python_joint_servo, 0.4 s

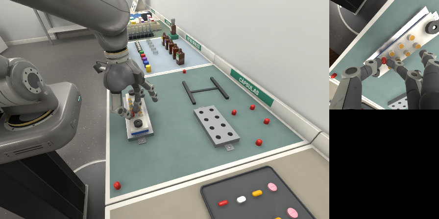R joints 101 40 107 143 -64 71 -25, 349 -50 66, 0 0 -100, 73 68 0, 9, tips 0 -17 175, 30 96 176, 0 15 177, -30 95 176. Torso joints 665. Base. Camera 361 -472 407, 18 74 -65, 96 -28 -6
arm.servo_j([1.767, 0.692, 1.869, 2.496, -1.120, 1.232, -0.441])
arm.gripper.move(0.009)
arm.move_thumb(0.000, -0.017, 0.175)
arm.move_index(0.030, 0.096, 0.176)
arm.move_middle(0.000, 0.015, 0.177)
arm.move_ring(-0.030, 0.095, 0.176)
torso.move(0.665)
base.move(0.000, 0.000, 0.000)

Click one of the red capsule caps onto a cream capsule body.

arm.servo_j([1.771, 0.693, 1.877, 2.493, -1.118, 1.238, -0.445])
arm.gripper.move(0.013)
arm.move_thumb(0.000, -0.020, 0.176)
arm.move_middle(0.000, 0.017, 0.178)
